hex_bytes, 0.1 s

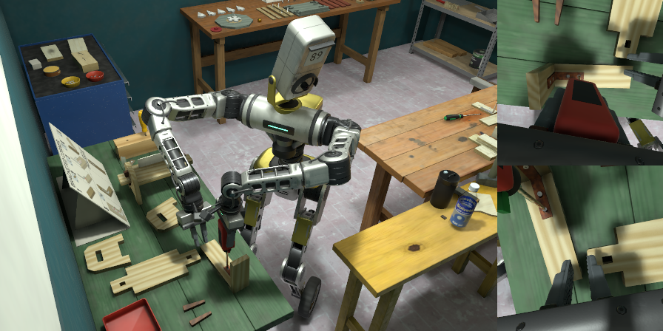R -144 1082 950, 16 95 -27, -86 0 -51, 20. L -54 992 885, -9 100 -3, -39 -1 92, 42. Base. Camera 1988, 1 63 78, 100 -1 0

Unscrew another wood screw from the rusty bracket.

800800800800800800D1480C7FE7FB800800800B60800800800
